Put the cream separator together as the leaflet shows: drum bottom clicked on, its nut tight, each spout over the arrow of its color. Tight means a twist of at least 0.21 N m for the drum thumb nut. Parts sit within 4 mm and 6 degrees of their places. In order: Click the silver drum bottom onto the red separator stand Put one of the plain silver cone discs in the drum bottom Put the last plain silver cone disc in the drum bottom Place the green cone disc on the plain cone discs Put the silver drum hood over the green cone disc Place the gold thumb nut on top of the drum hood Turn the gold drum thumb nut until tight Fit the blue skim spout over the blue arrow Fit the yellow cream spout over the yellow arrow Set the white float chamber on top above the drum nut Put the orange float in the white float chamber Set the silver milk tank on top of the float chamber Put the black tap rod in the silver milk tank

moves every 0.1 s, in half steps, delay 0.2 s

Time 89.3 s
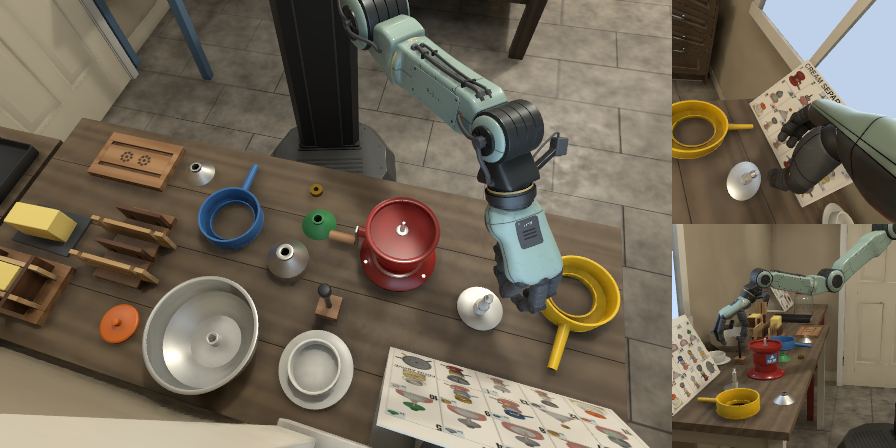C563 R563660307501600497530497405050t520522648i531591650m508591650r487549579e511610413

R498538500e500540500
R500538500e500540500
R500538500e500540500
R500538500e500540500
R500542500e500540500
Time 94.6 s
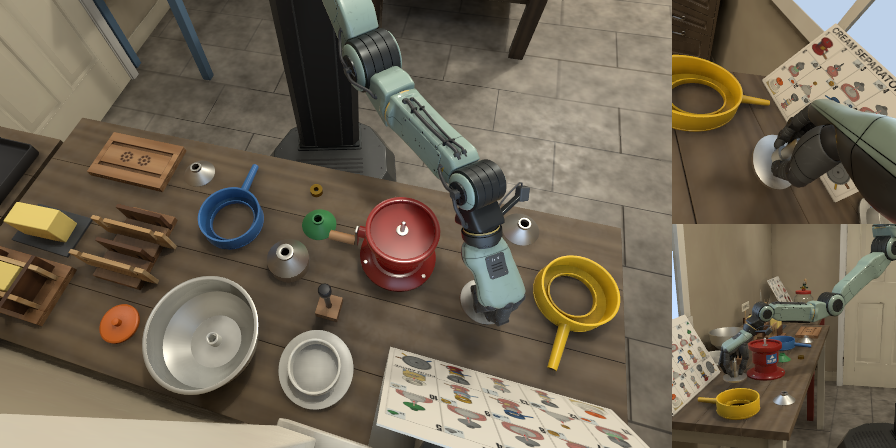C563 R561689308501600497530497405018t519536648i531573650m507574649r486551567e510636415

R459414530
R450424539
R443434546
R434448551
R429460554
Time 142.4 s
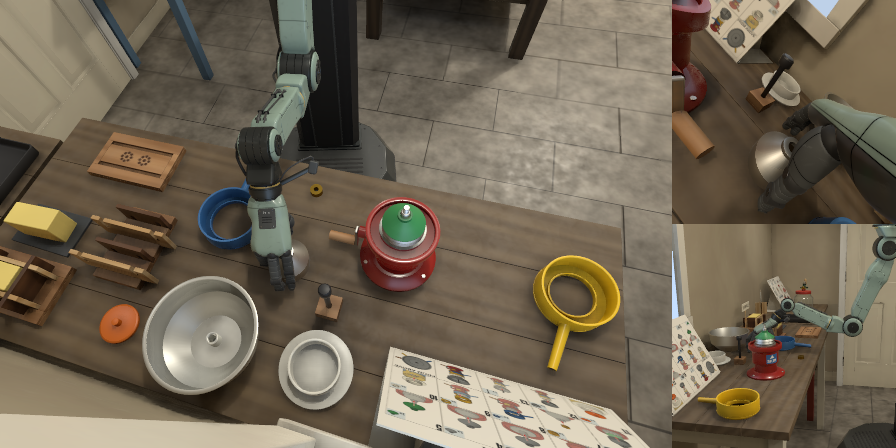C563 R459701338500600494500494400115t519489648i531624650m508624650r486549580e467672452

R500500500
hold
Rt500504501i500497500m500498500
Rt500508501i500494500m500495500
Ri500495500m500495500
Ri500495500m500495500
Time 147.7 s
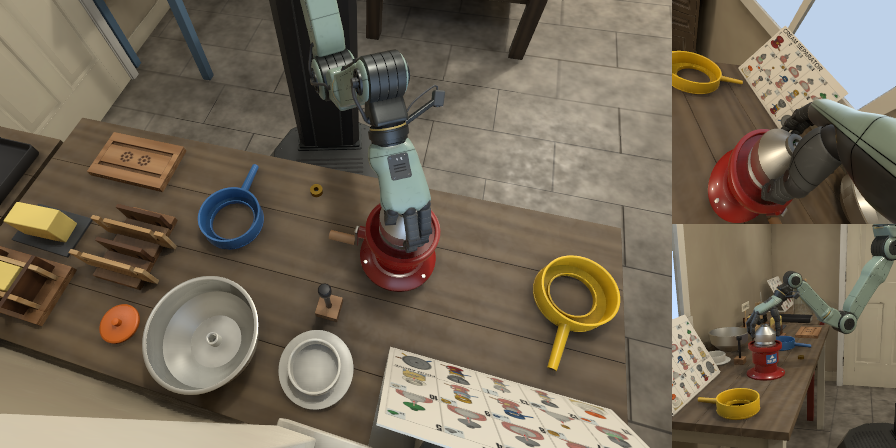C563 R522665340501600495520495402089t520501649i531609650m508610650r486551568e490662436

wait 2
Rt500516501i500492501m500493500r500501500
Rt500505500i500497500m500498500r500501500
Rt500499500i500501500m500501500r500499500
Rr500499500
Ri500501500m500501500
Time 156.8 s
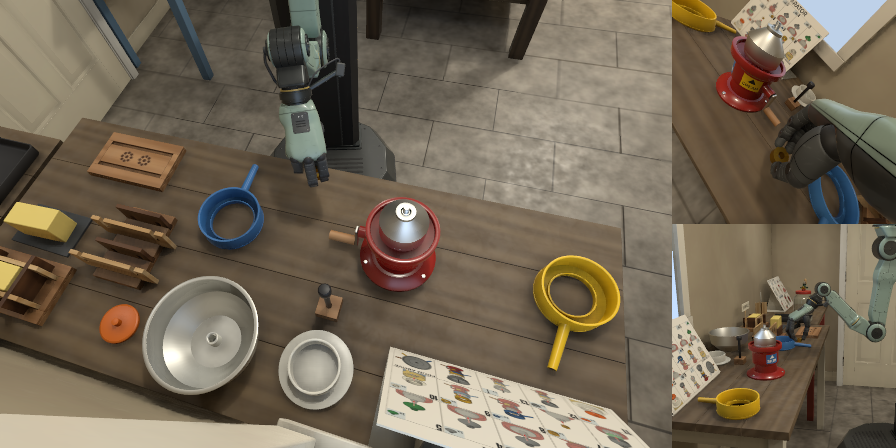C563 R479679382500600499511499401024t519533648i531576650m508576649r487550569e473678477

R557432444500496500500
R561438440500496500500
R564444437500494500500
R566452435
R568458433498496500500
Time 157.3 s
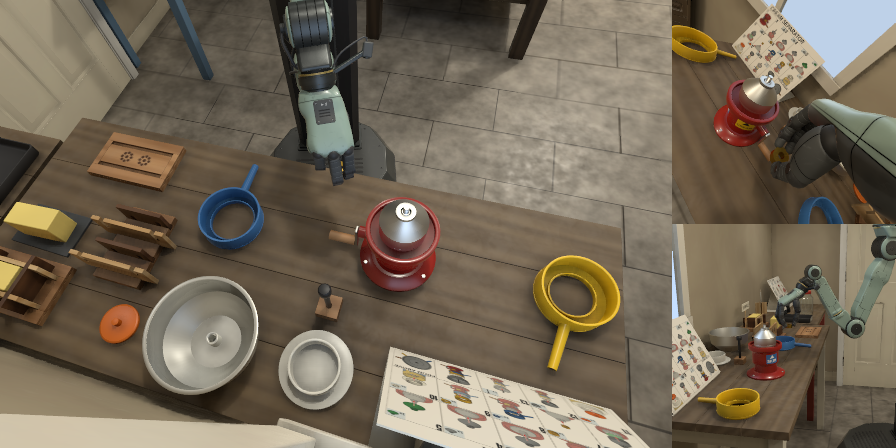C563 R493659368500600500514500401024t519533649i531576650m508576649r487552567e478670448

R571462432498494500500
R570468434
R566476435498496498500
R555486445
R538500463
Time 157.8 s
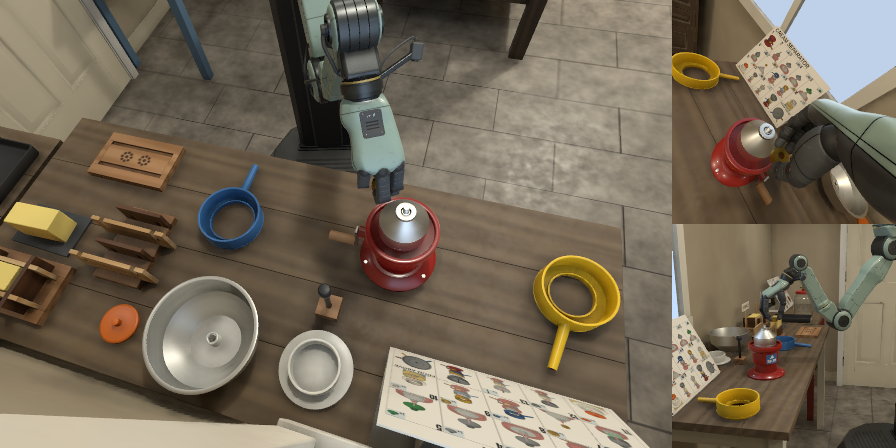C563 R512647349499600501518501402024t519533649i531576650m508576649r487552568e489657428

R521506479
R507504493498500500500
hold
hold
hold
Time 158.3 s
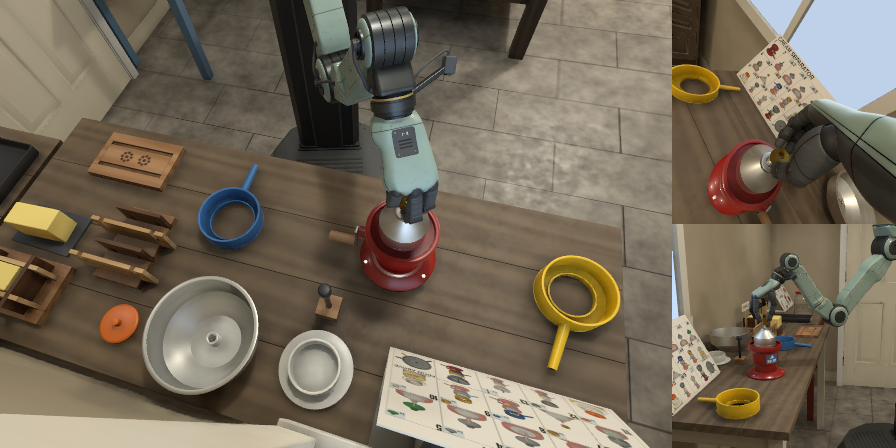C563 R522646340499600501520501402024t519533649i531576650m508576649r487552568e494652423

R498506500499500496500
R498514500497500492500
R498516500
R496516499
R498516500500500498500
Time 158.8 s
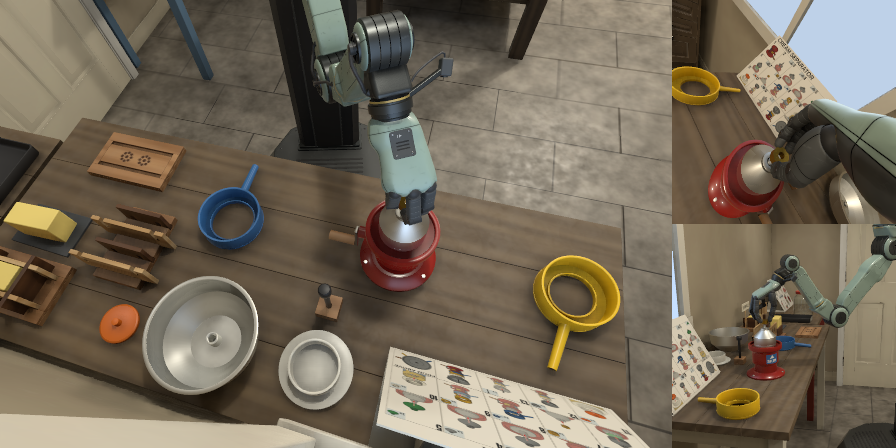C563 R522648340503600499520499402024t519533649i531576650m508576649r487552568e492654425

R500514500
hold
hold
R500500500
hold
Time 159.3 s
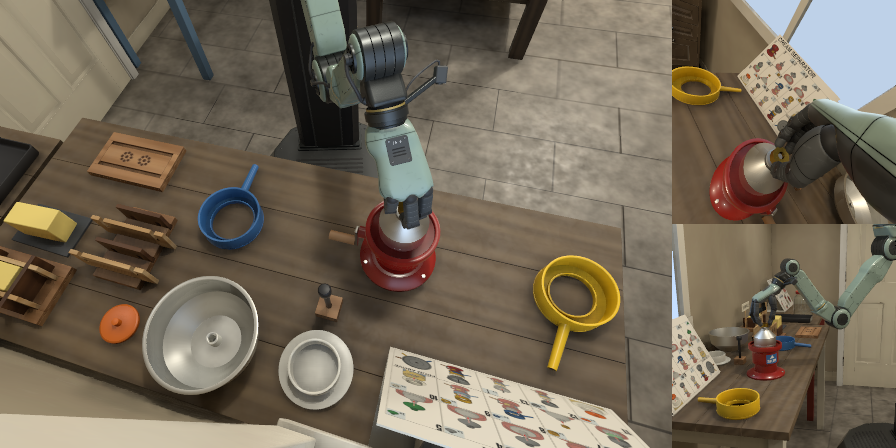C563 R522651340504600499520498402023t520533649i531575650m508576649r487552568e491656427

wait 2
Rt501506499i499496499m500498500
Rt500501500i500499500m500499500
Rt500499500i500501500m500501500
hold
Rt500499500i500501500m500501500
Rt500499500i500501500m500501500
Rt500496500i500504500m500505500
Rt500493500i500510500m500508500r500498505
Rt500491500i500511499m500510500r500499506
Rt500490500i500511499m500511500r500499506
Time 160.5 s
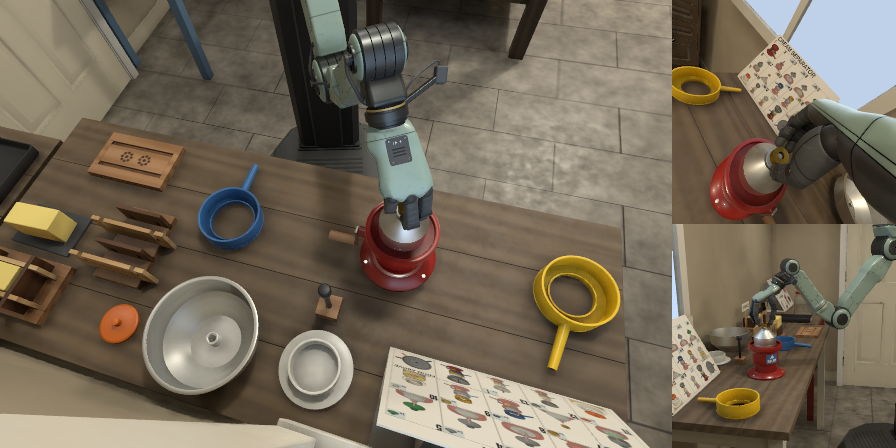C563 R522651340504600499520499402032t519529649i531580651m508581650r487552568e491656427

Rt500490500i500510500m500511500r500499506
Rt500489500i500510500m500511500r500498505
Ri500508500r500498504
Rt500497500m500504500
hold
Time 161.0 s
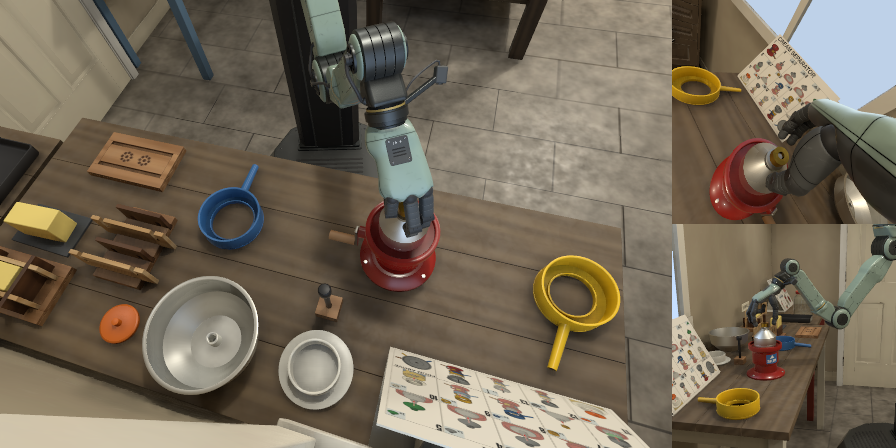C563 R522651340504600499520498402066t519513649i531598650m508598650r487549578e491656427

hold
R500502498
R501504492500500502500
R502506486501500504500
R505506482
R507504479499500504500
R507504477
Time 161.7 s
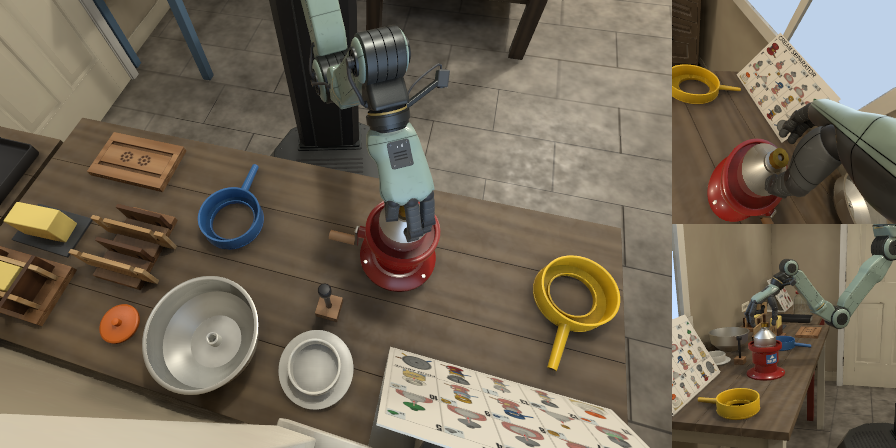C563 R522652338502600500520499402070t519512649i531601650m508601650r487548579e492655426

R511506477500500502500
R521504483
R529502482
R526502474t503509500
R515500466t502513500
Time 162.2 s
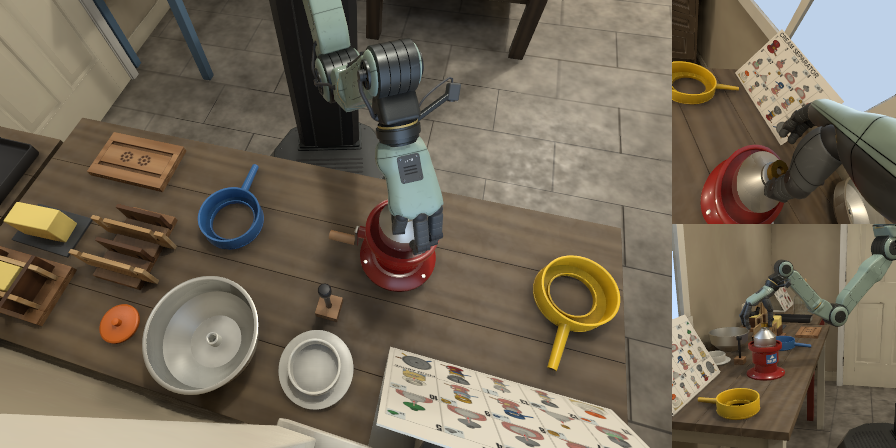C563 R524653333500600501520501402077t517505648i531601650m508601650r487548579e494652423

R498500461t500514500
R479500465t496512500
R467500479t494508500
R462498494t492503500
R466500513t493498500
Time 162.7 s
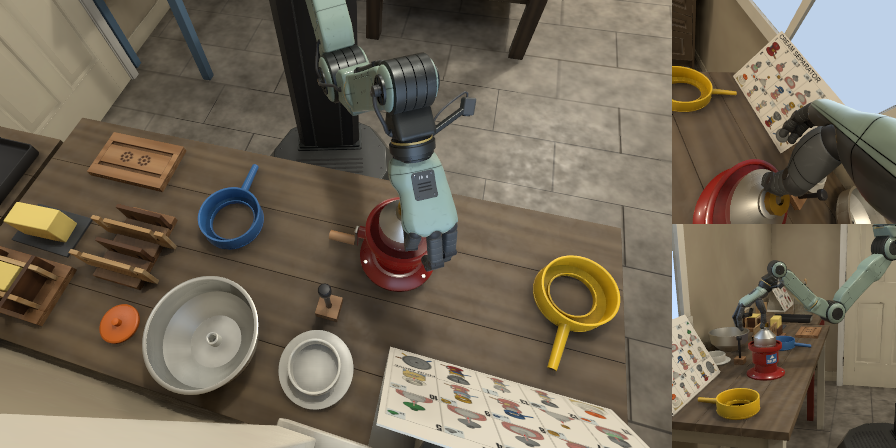C563 R527654325500600501520501402066t526515649i531601650m508601650r487548579e495648419

R474502526t495494500
R487502534t498491500
R502502539t501488500
R519502535t504487501
R531502523t506490501
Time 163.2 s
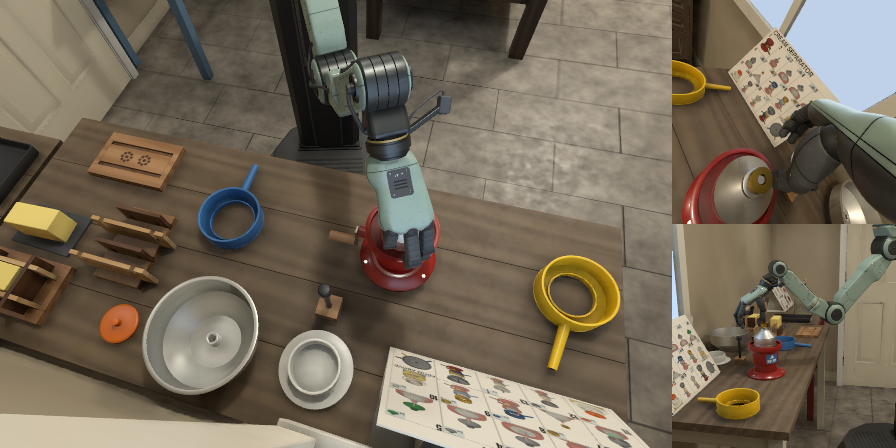C563 R520653328500600500520500402060t514521648i531601650m508601650r487548579e491651421

R540500506t509495501
R538500489t510500501
R528500476t509506501
R513500466t506510500
R495498463t502512500
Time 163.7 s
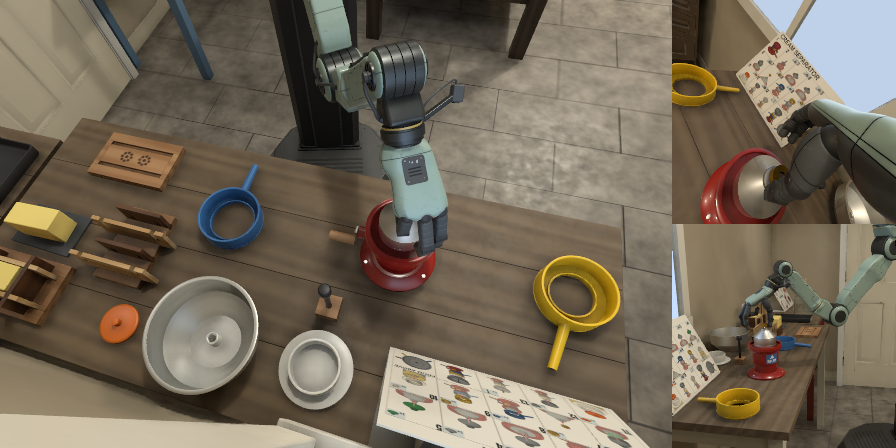C563 R527654332500600500520500402081t518501648i531601650m508601650r487548579e495651423

R480498469t498511500
R468498481t495509500
R462500496t492504500
R462502513t490499500
R470504526t489494500
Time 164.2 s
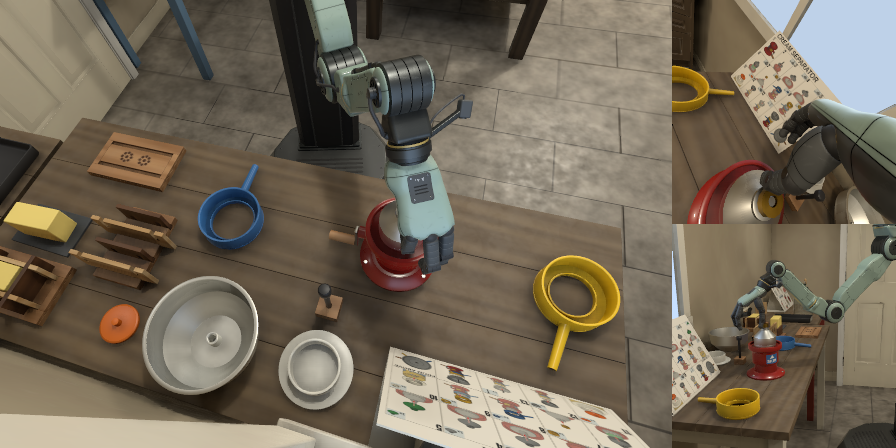C563 R526653324500600500520500402065t529516648i531601650m508601650r487548579e495647418

R486504538t492488500
R502504541t496486500
R521502533t501486501
R531500521t505490501
R540500506t508494501
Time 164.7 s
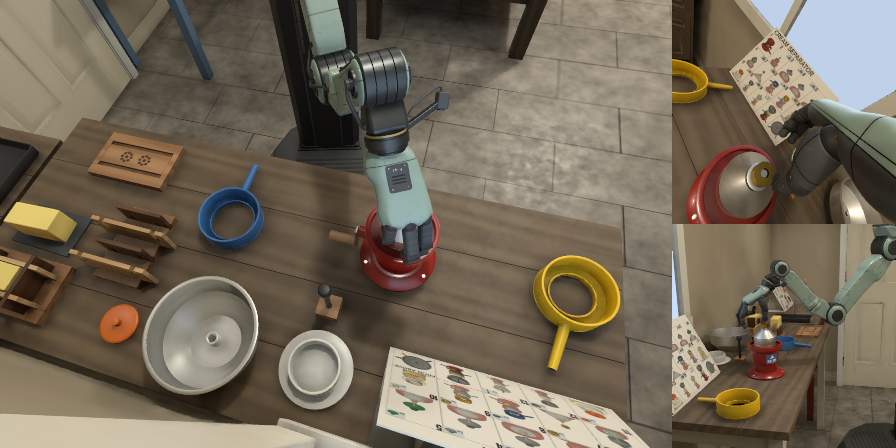C563 R520653330500600500520500402065t512516648i531601650m508601650r487548579e491652422

R536500489t510500501
R526500475t509506501
R511500465t507510501
R495500463t503513501
R480500469t498513500
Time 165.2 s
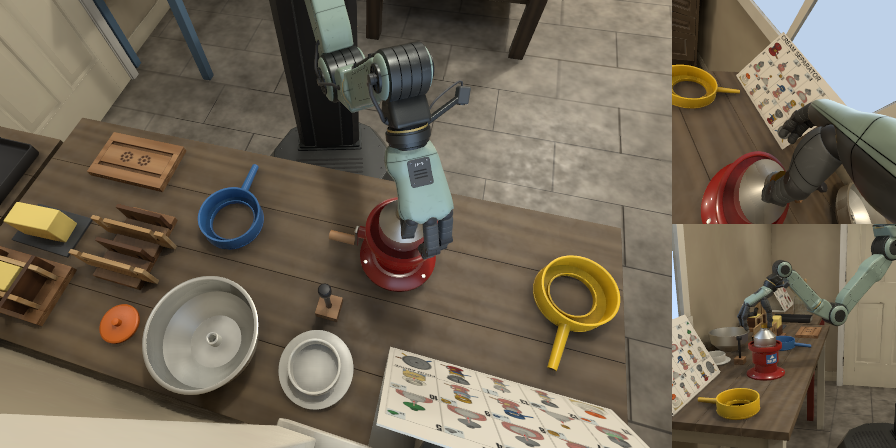C563 R528654330500600500520500402082t520500648i531601650m508601650r487548579e496650422

R468500481t494511500
R460500496
R462500513t489501500
R472502526t490495500
R489502537t492490500
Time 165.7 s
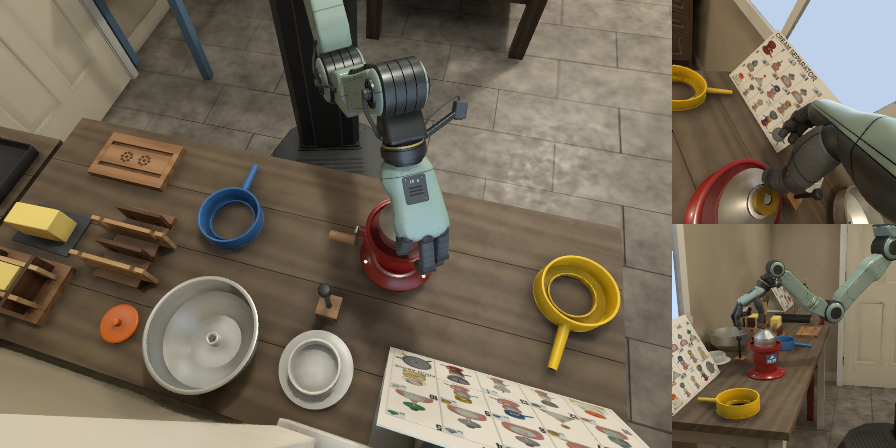C563 R524653324500600500519500402061t527520649i531601650m508601650r487548579e494648419

R504502541t496487500
R519502533t501486500
R531502521t504489500
R540502506t508494500
R538500489t511499501
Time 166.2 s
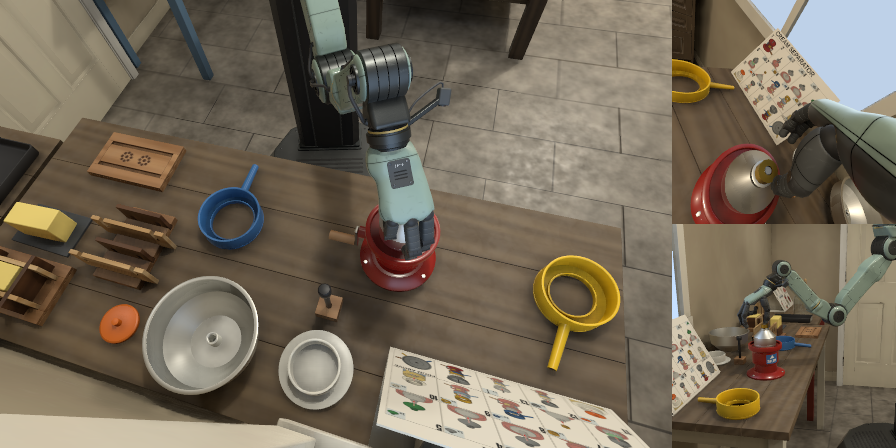C563 R521653331500600499520499402069t510513648i531601650m508601650r487548579e492652423

R528500474t511505501
R512500461t507509501
R494500461t502510501
R478500470t498511500
R466498483t495509500
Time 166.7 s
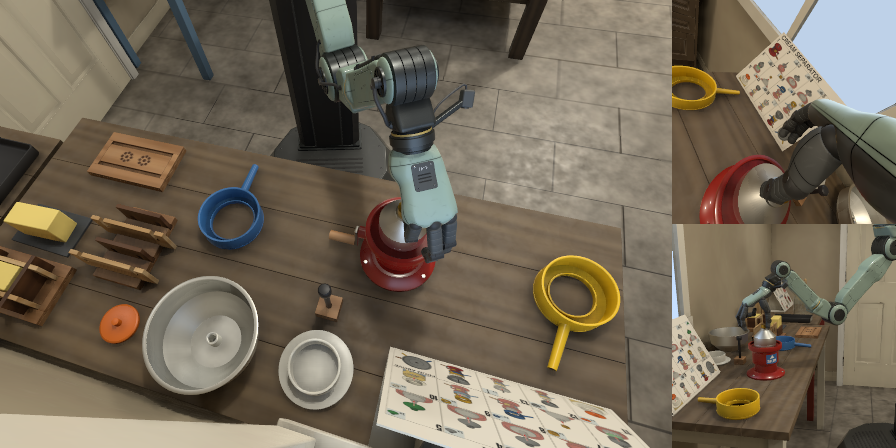C563 R529654328500600500520500402079t524503648i531601650m508601650r487548579e496649421

R462500496t492506500
R462500513t490500500
R472502528t489495500
R488502539t491490500
R500502538t496487500
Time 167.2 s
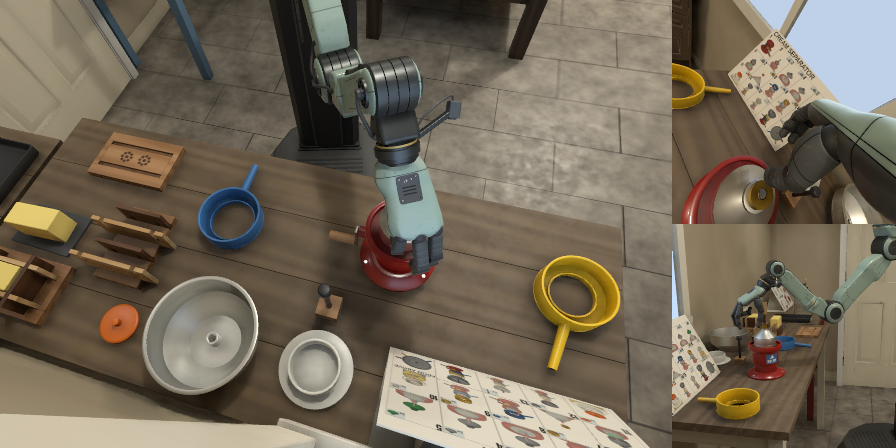C563 R522653325500600500519500402059t524523648i531601650m508601650r487548579e492648419

R505502523t501486500
Rt504489500
R504502503t506493500
R502500500t506498501
Rt505501501
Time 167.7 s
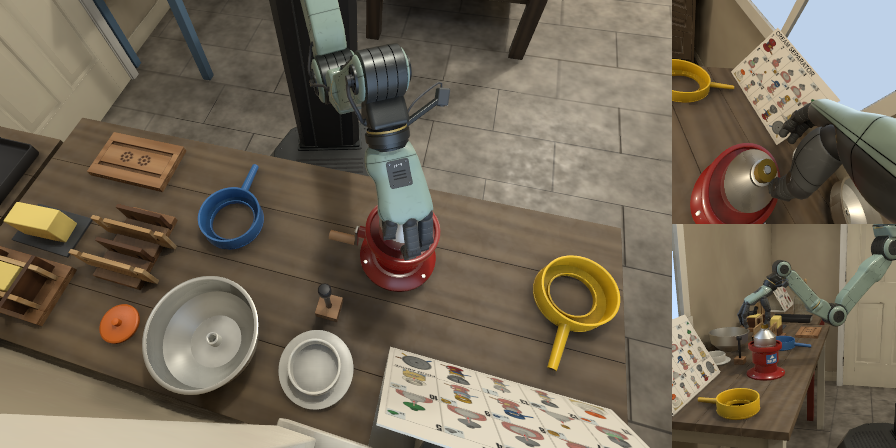C563 R520653331500600500520500402073t514508648i531601650m508601650r487548579e491652423

Rt505503501
R511500506t505504500
R524500514t505505500
R535500507t506506500
R537500493t507508501
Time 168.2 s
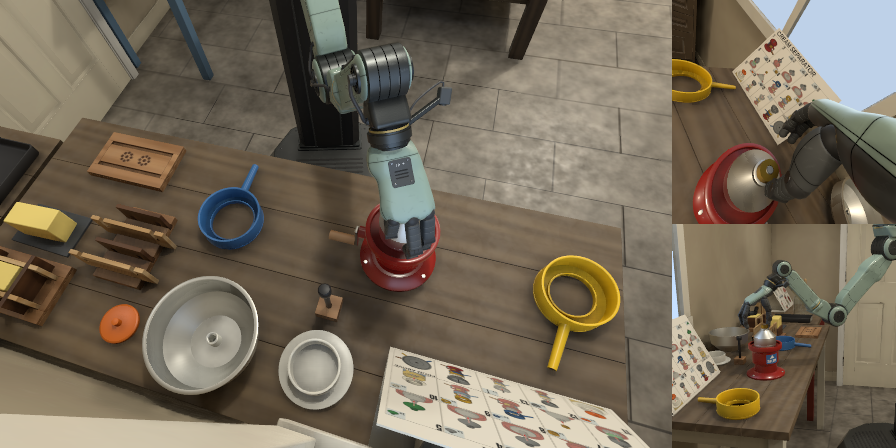C563 R521654332500600500520500402076t517505648i531601650m508601650r487548579e492652423

R530498478t506510501
R517500466t502511501
R502500460t499509500
R488500460t497505500
R471500465t496503500
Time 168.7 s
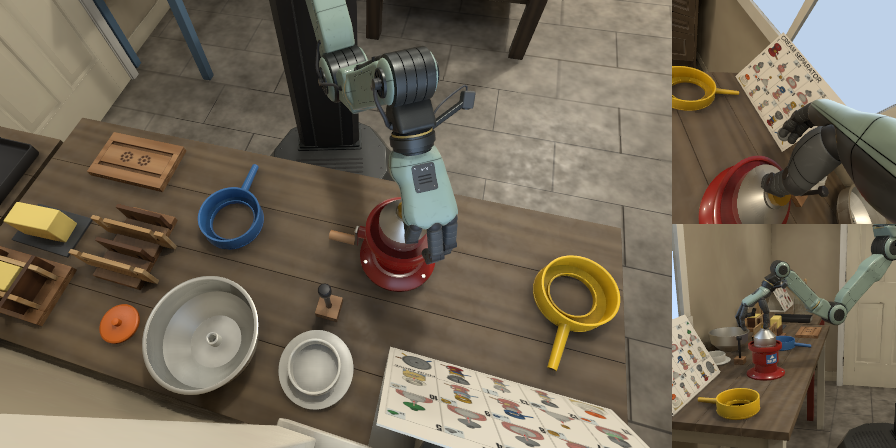C563 R529654328500600500520500402069t525513649i531601650m508601650r487548579e496649421

R455498475t496499500
R449500503t497496500
R455500530
R477500543
R502498541t500498500
